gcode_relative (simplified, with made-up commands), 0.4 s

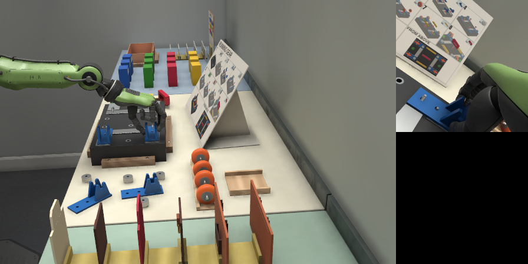R 682 -236 92, 24 -5 -97, 96 -11 24, 29, tips 16 24 124, 23 69 125, 6 68 125, -10 43 55. Base. Camera 582 -1384 566, 18 90 -39, 98 -21 -3

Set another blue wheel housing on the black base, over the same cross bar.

G91 G1 X0.0 Y0.0 Z0.0 A0.0 B0.0 C0.0 S31.9
M100 (thumb) -0.4 -12.1 2.7
M100 (index) 0.6 5.5 1.3
M100 (middle) 0.4 7.8 1.7
